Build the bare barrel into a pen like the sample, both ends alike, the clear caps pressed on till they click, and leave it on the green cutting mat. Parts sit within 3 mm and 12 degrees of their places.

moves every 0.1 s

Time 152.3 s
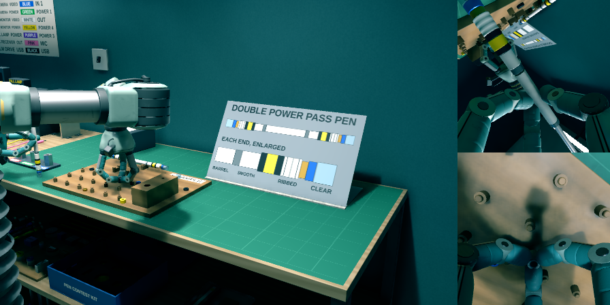C517 R424608531500600501412499548007t500488631i510506631m490506631e457544468 L356585555600499502498500600005t500516647i505494643m494494643e236551550

R494462501
R481453506500499500500i494496496
R468449511
R456448516500498500500m506496496
R452449518500497500500
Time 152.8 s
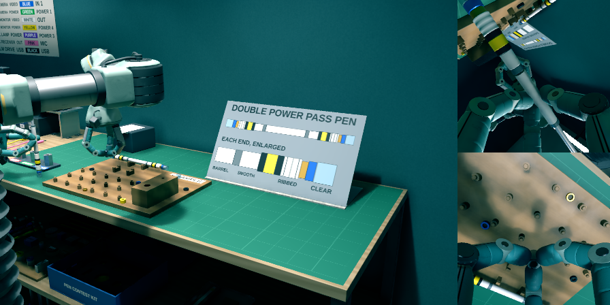C517 R414589535500600501412499547007t500488631i510506631m490506631e454533474 L356585555600499502498500600005t500516647i505494643m494494643e236551550

R450450519
R450450518500497500500
R450450518500497500500
R450450518500497500500
R450450518500497500500t500504497i495497496
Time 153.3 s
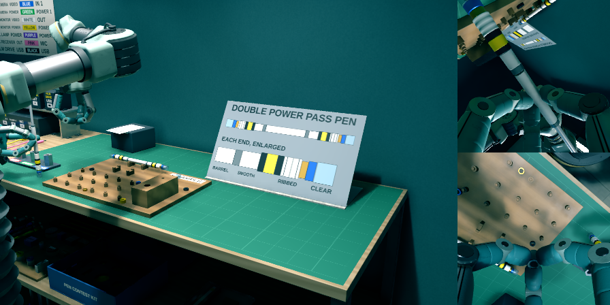C517 R393569543500600500410500543007t500488631i510506631m490506631e439519487 L356585555600499502498500600005t500516647i505494643m494494643e236551550

R449451518500497500500
R447455519
R444461520500497500500
R443472521e442485525
R444483521501497500500t500505497i494496496
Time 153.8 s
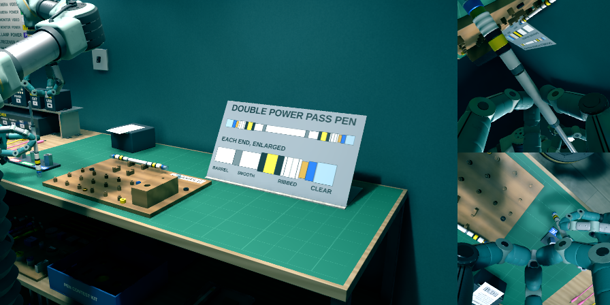C517 R370553551500600500408500540007t500488631i510506631m490506631e418506498 L356585555600499502498501600005t500516647i505494643m494494643e236551550

R451493518501497501500
R461498514
R476500508
R488500503
hold
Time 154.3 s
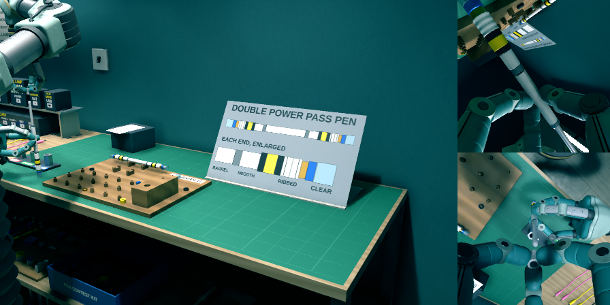C517 R357552556500600500407499537007t500488631i510505631m490506631e403506503 L356585555600499502498501600005t500516647i505494643m494494643e236551550

hold
hold
hold
R500501499
R500503499
R501507499
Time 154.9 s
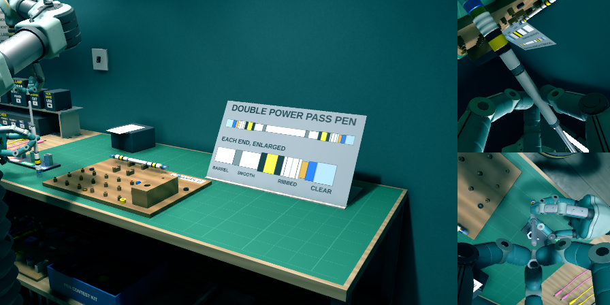C517 R357553557499600501407499537007t500488631i510505631m490506631e403507503 L356585555600499502498501600005t500516647i505494643m494494643e236551550

R501510499
R501510499
R500509498
R500507498
R500507498
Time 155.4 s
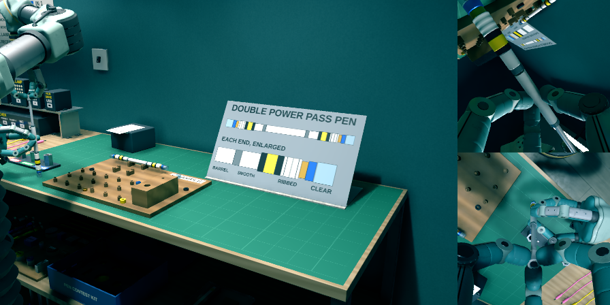C517 R357557557499600501407499537007t500488631i510505631m490506631e404509504 L356585555600499502498501600005t500516647i505494643m494494643e236551550

R501509499
R501514499
R501520499
R500525498
R500528498
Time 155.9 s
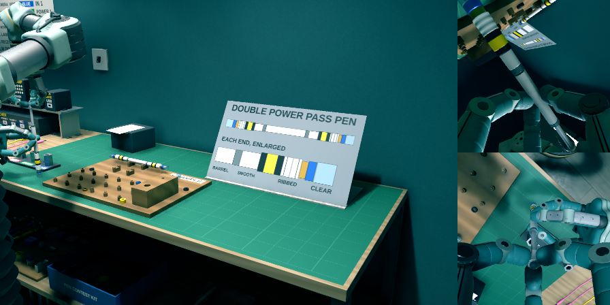C517 R357563557499600501407499537007t500488631i510505631m490506631e405514505 L356585555600499502498500600005t500516647i505494643m494494643e236551550

R500528498i494497496m506495495
R500525498
R500519499
R500512498
hold
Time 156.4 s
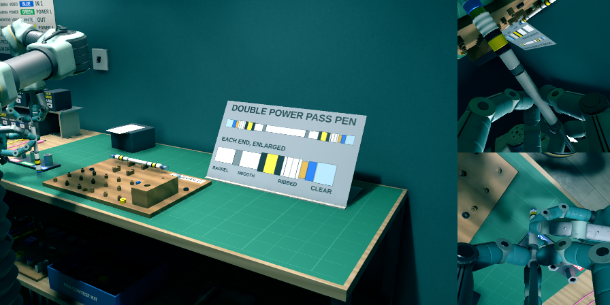C517 R357573557499600501407499537007t500488631i510506631m489505631e407521506 L356585555600499502498500600005t500516647i505494643m494494643e236551550

hold
hold
hold
R501498499t500503498i497498498m503498498
Rt500499500i499500500m501500500
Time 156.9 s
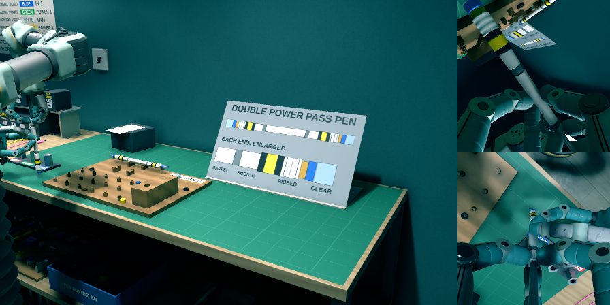C517 R357574556499600501407499537007t500488631i510506631m489505631e407521506 L356585555600499502498501600005t500516647i505494643m494494643e236551550

R501496499t500498500i501501500m499501500
R500494499t500497500i502501500m498501500
R500485499i503501500m497501500
R500473498t500498500
R500454498
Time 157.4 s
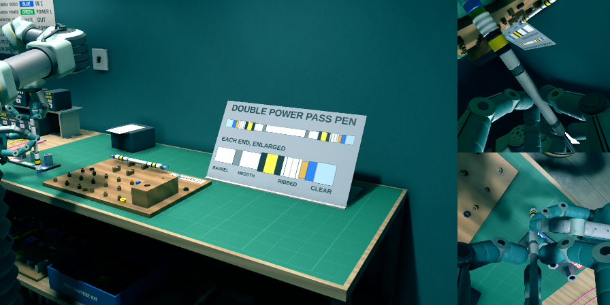C517 R357570557499600501407499537014t500485632i513507631m487506632e406518506 L356585555600499502498501600005t500516647i505494643m494494643e236551550

R503441498500499500500i501501500m499501500
R518443501500494500500t500499501i501501501m499502501
R535456504500489499500t500499501
R552483507500484500500t500499501i501501501
R558507508500482500500
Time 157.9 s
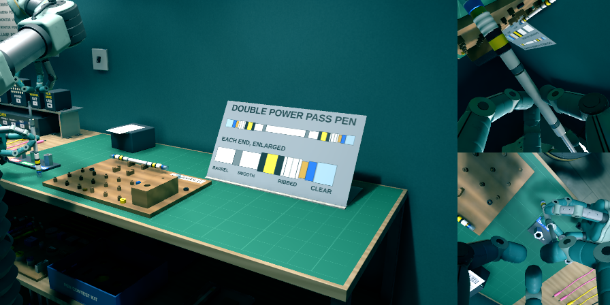C517 R365551558500600501404500528017t500483632i514508632m485508632e407505501 L356585555600499502498501600005t500516647i505494643m494494643e236551550

R554534507500480500500
R545551506500480499500
R537561505500479499500
R532565504500480499500
R530566504500479500500e519547500
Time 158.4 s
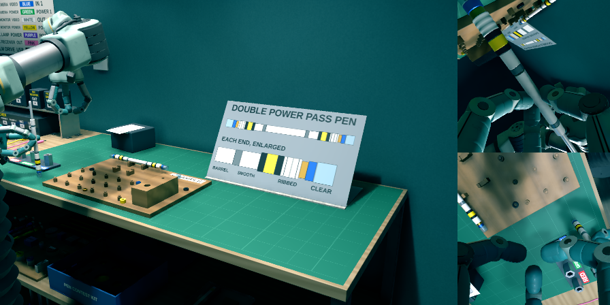C517 R384571561500600500400500499017t500483633i515508632m485508633e419516500 L356585555600499502498500600005t500516647i505494643m494494643e236551550

R527567503500480500500
R524568503500481500500
R519566502501483500500
R513556501501488500500
R508543500
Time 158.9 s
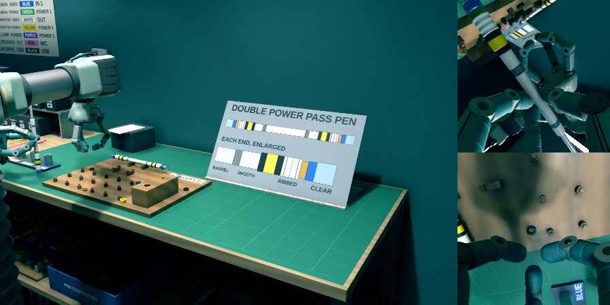C517 R394598563499600500404499474017t500483633i515508632m485508633e425534499 L356585555600499502498500600005t500516647i505494643m494494643e236551550

R503524499
R501511499
hold
hold
hold
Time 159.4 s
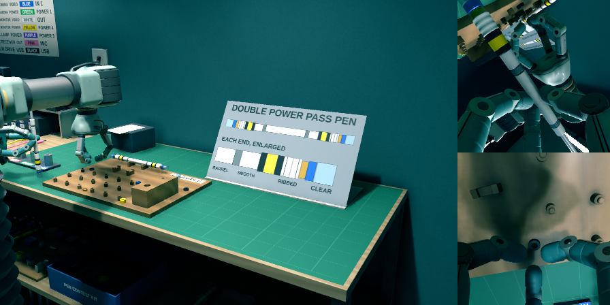C517 R394605563499600500404500472017t500483633i515508632m485508633e425538499 L356585555600499502498500600005t500516647i505494643m494494643e236551550

R500504499
R499508499
R498513499
R499513499
R500512498
